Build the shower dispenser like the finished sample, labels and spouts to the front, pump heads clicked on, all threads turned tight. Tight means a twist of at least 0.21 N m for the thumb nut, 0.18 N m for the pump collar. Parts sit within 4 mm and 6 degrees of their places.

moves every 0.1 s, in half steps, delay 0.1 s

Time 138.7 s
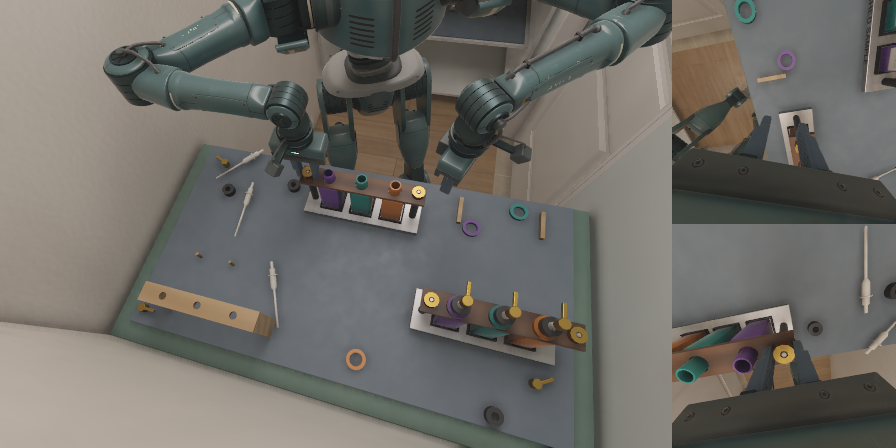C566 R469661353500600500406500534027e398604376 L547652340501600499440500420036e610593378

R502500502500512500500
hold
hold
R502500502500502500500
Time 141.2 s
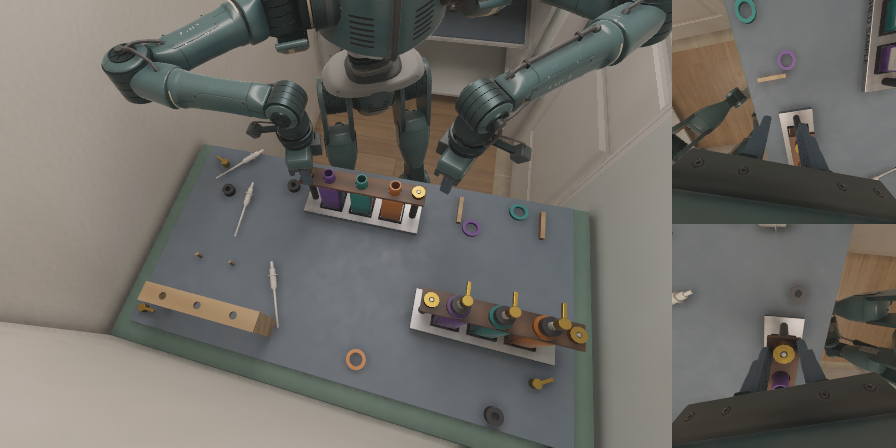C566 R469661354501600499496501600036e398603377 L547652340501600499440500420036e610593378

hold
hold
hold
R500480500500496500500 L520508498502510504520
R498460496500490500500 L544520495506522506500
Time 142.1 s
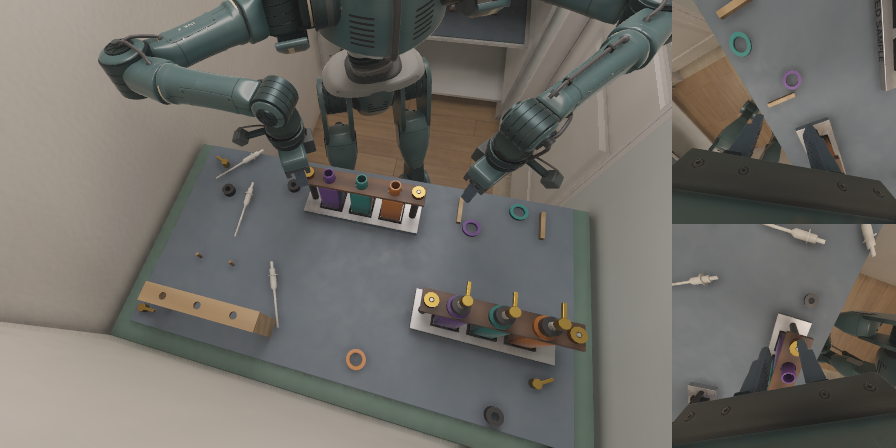C566 R465652343501600500464501593036e398601377 L567661338495599509416500446056e623601386

R464504417500440502500 L605544492513552507500
R468504423500444500500 L605544492514552505500
R474504442500456500500 L597550493514550503500e508518507
R483502463498472500500 L579554494512546501500
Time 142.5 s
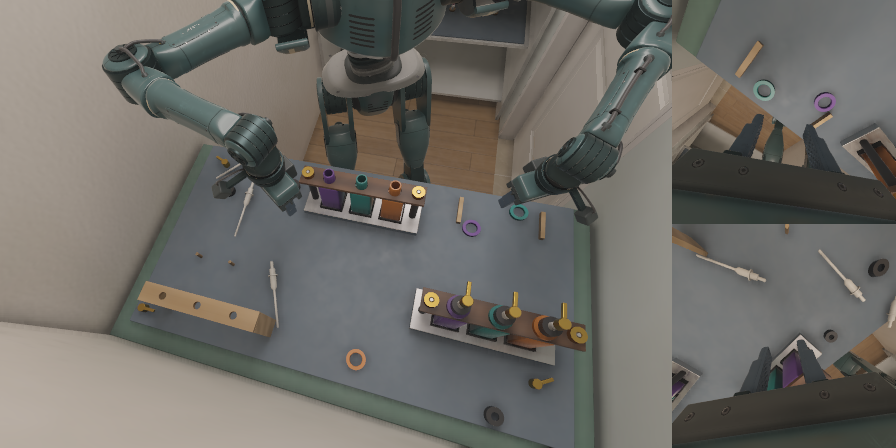C566 R458653327500600501430500571036e400603374 L590671337496598522402500481056e628607389

R491502481498486500500 L546550500508530501500
L514544505504512500500
L500526504500504500500
hold
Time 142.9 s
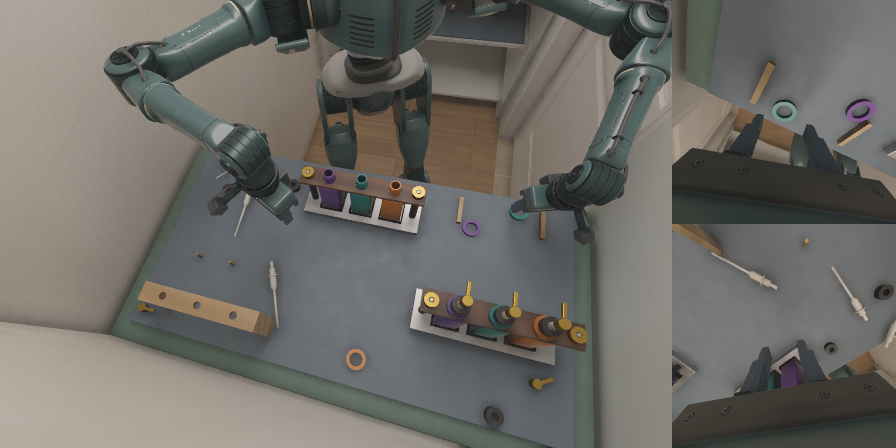C566 R457653325500600500426500567036e400603374 L596680337499596526400500495056e627611389

hold
hold
hold
L500514504
L499530508
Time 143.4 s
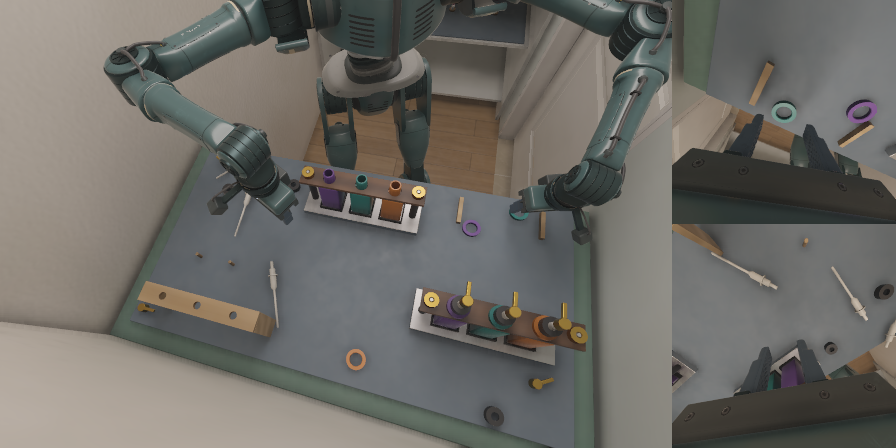C566 R457653325500600500426500567036e400603374 L596681337499597526400500495056e627612389

L501540512
L501540512
L499532508
L500522506
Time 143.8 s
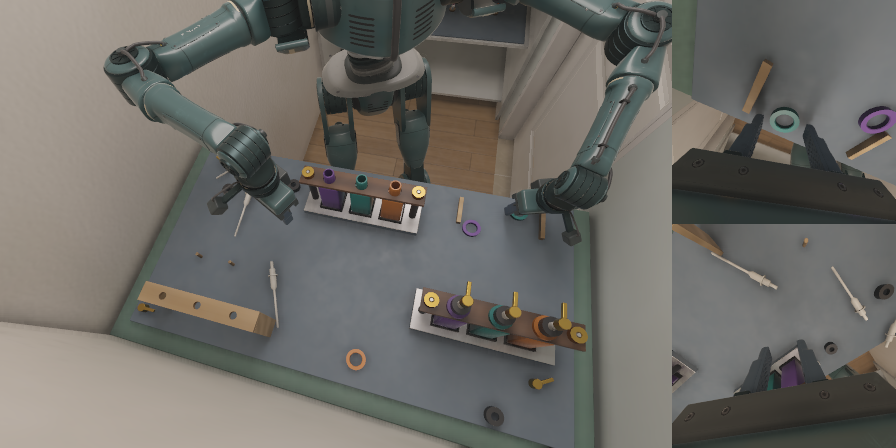C566 R457653325500600500426500567036e400603374 L596689340499597526400500495056e628615390

hold
L500504502
hold
L500500500500500500481
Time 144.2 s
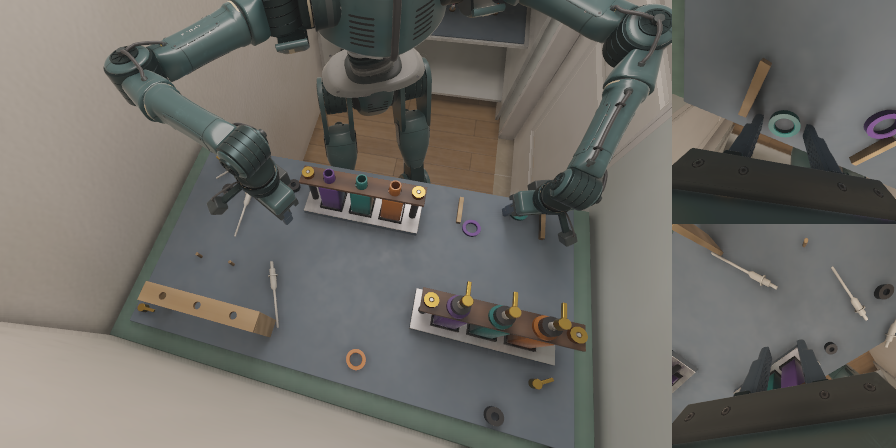C566 R457653325500600500426500567036e400603374 L596691340499597526400500495056e628616390

hold
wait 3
L500500500500500500495
hold
hold
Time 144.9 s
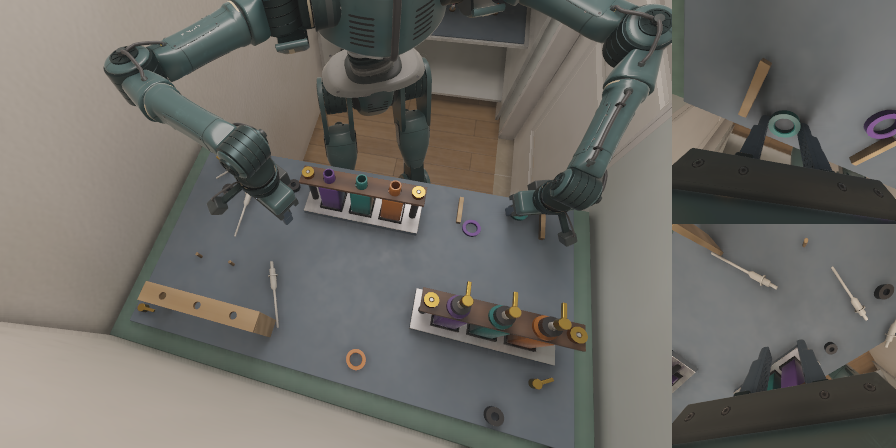C566 R457653325500600500426500567036e400603374 L596691340499597526400500495041e628616390

L500476500
L498450500e504472500
L490424499
L480404500
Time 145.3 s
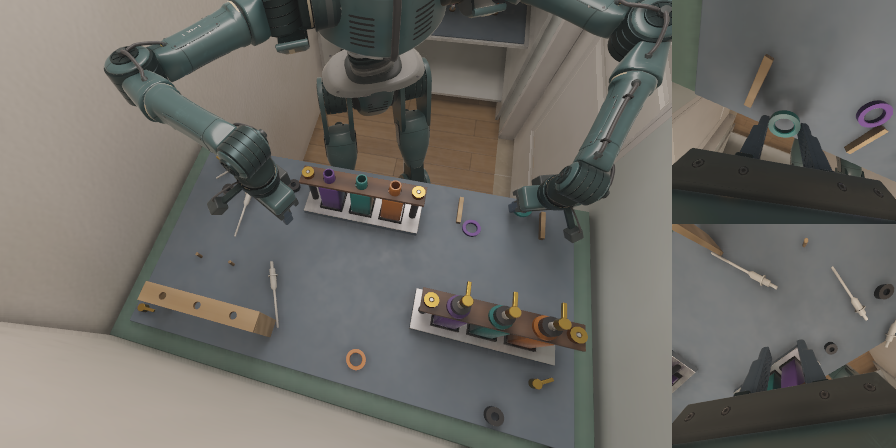C566 R457653325500600500426500567036e400603374 L595681340499597525400500495041e629611391

L458402503
L435412505e481460483
L413432507e468462471
L401450508
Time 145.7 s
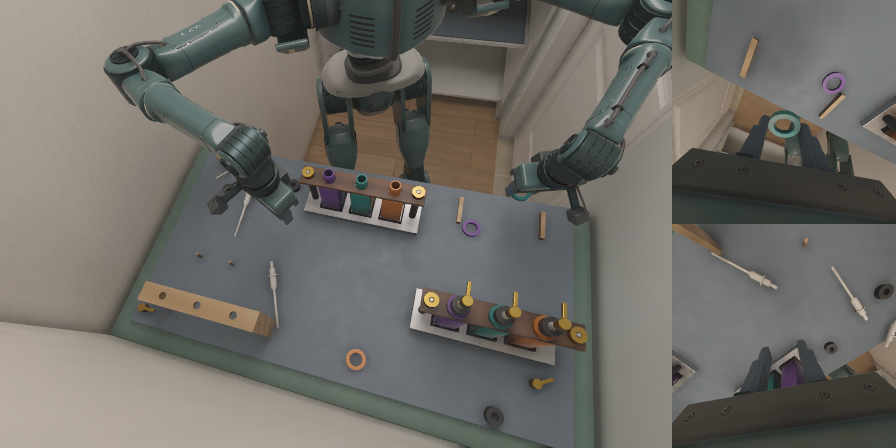C566 R457653325500600500426500567036e400603374 L581662341499597525400501495041e625602387

L395464508
L391474508
L387478507e437490457
L389478510e433484461
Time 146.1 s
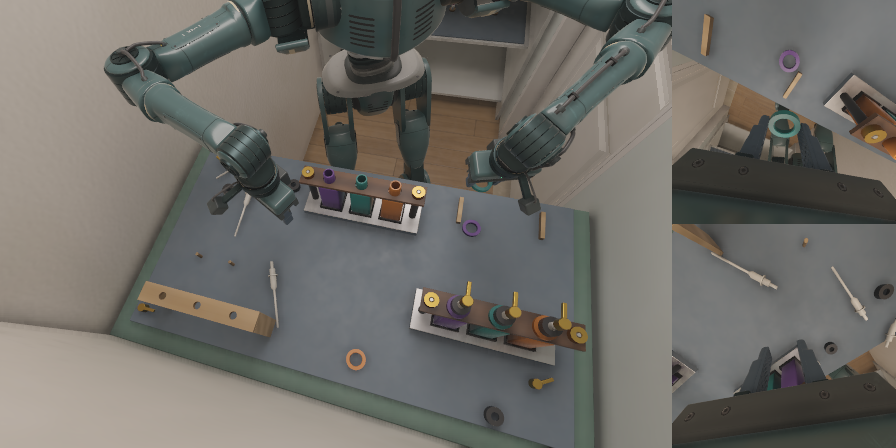C566 R457653325500600500426500567036e400603374 L557655342500597526400501495041e613600378

L389478508e427486462
L391478508e422488466
L389478510e416486469
L387478509e414488475
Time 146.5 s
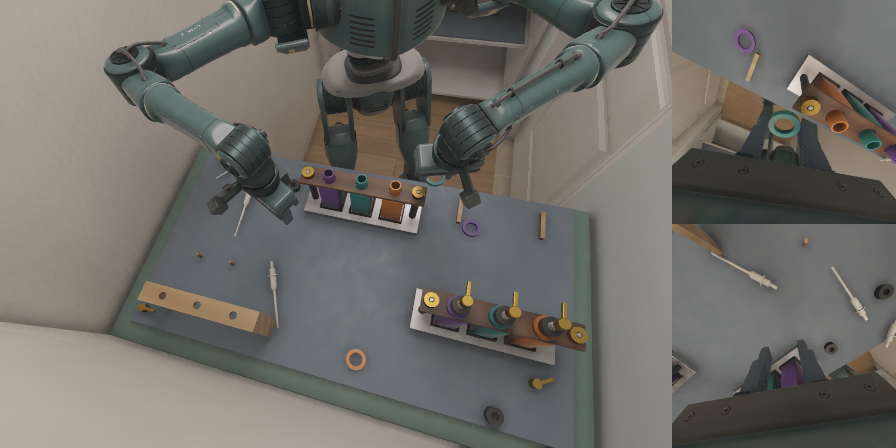C566 R457653325500600500426500567036e400603374 L533650344500597526400501495041e595596370

L389478508e407490479
L389480508e405488487
L393488508
L407498507
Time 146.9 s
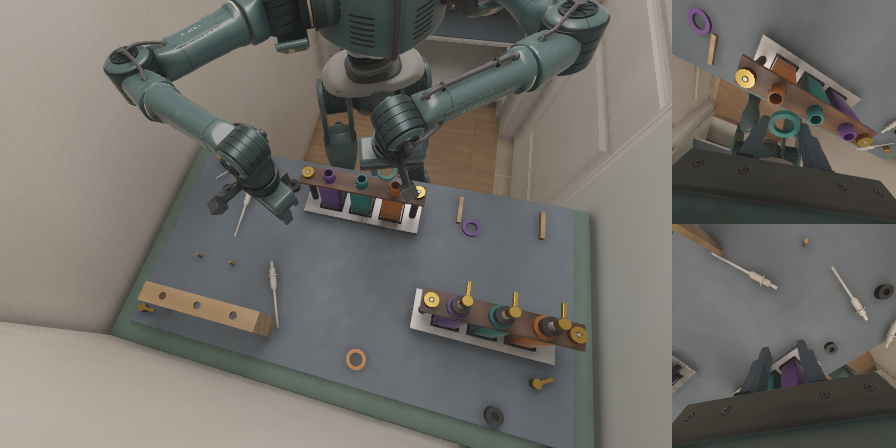C566 R457653325500600500426500567036e400603374 L508646346500597526400501495041e574594367

L444518504
L480532502
L500524500
hold
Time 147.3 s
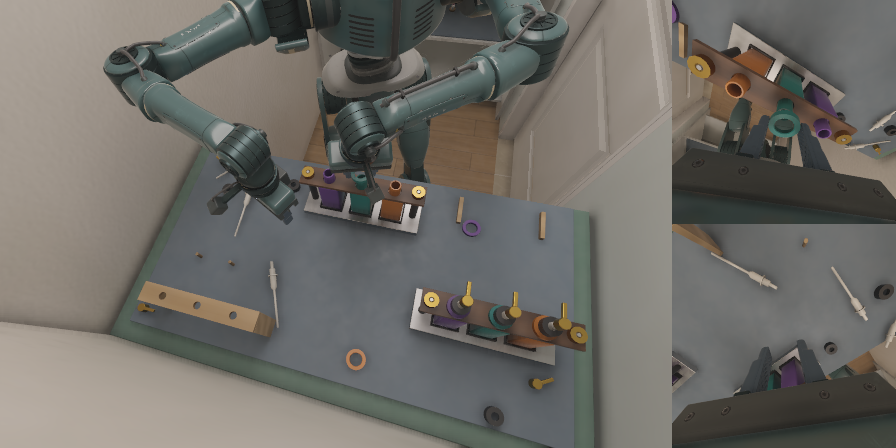C566 R457653325500600500426500567036e400603374 L501651346499597526400500495041e567598367

hold
L500500500
hold
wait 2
L500510500
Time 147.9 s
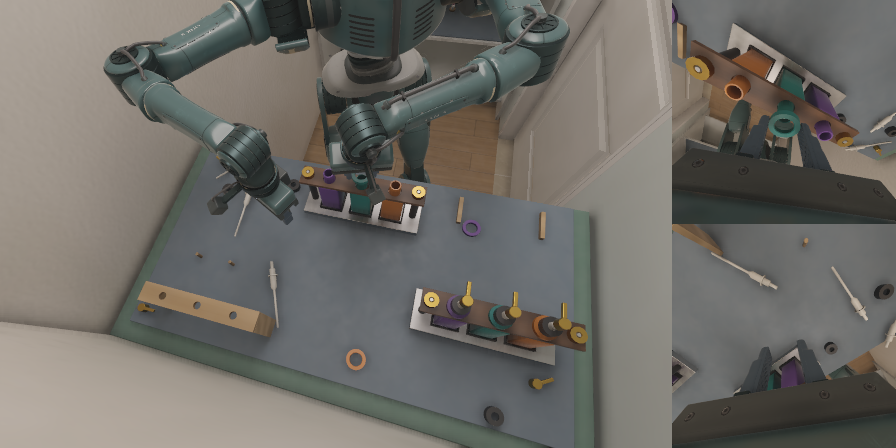C566 R457653325500600500426500567036e400603374 L501651346499597526400500495041e568598366

L500520500
L500524498
L500522498
L500520500
